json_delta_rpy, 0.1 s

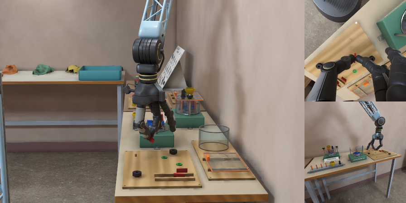R 436 -308 91, 4 6 -100, 84 54 7, 0, tips 0 -12 175, 30 94 176, 0 9 178, -30 95 176. Camera 5 -1648 484, 31 93 -20, 95 -31 0

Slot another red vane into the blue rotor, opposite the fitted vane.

{"arm": {"position": {"x": 2.0, "y": 8.1, "z": 4.7}, "rotation": {"roll": 2.2, "pitch": 1.7, "yaw": -5.0}}}
